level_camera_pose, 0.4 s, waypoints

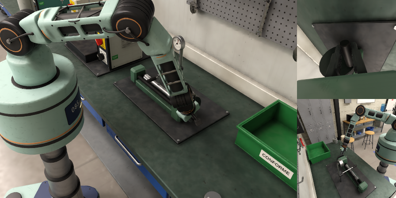R 200 844 900, 33 86 39, -70 50 -51, 19. Camera 919, 0 63 78, 100 0 0
R550711475533586539430550449019

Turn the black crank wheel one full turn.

R558725481532587538430549448000
